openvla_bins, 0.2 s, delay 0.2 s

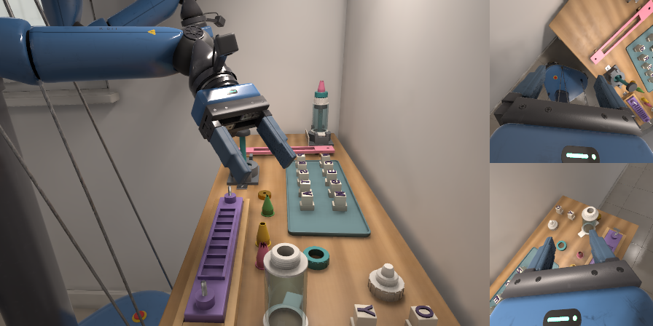R 26 0 418, 49 79 -37, -81 25 -53, 66. L -104 -255 911, 23 90 36, 51 20 -84, 94. Base. Camera 312, -5 -93 -37

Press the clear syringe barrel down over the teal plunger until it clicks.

131 136 117 131 155 139 178 128 128 128 128 128 128 255 128 128 128
